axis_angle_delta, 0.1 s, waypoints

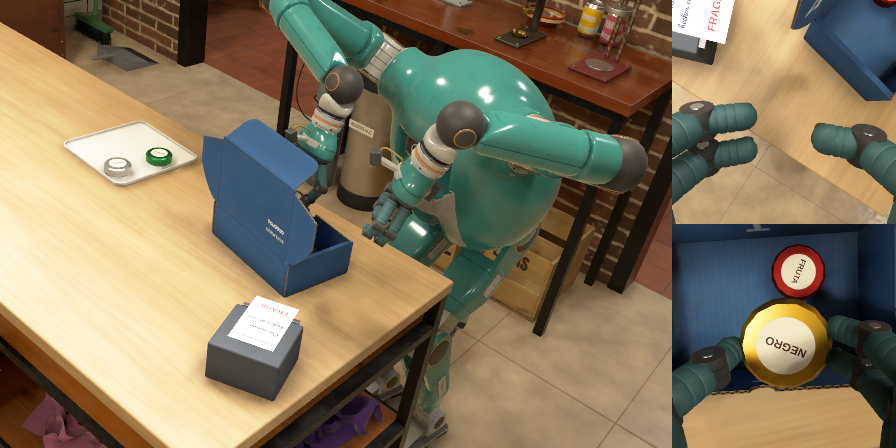R 520 -2 913, 36 -1 -93, -1 -100 1, 51, tips 0 -34 145, 12 35 147, -12 33 147. L 582 265 1017, 23 -34 -91, -76 -65 5, 31, tips 0 25 130, 12 -23 131, -12 -23 131. Base. Camera 1415 978 1716, -61 -58 -54, -75 64 15

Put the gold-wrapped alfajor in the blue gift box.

right position: 3.3 6.1 -4.2; rotation: 0.65 0.74 0.19 0.9; gripper: 3.7; thumb: 0.0 1.1 -0.2; index: 0.0 -0.8 -0.2; middle: 0.0 -0.7 -0.2
left position: 0.0 -0.1 -0.1; rotation: -0.12 0.14 0.98 0.3; gripper: 3.1; thumb: 0.0 0.0 0.0; index: 0.0 0.0 0.0; middle: 0.0 0.0 0.0
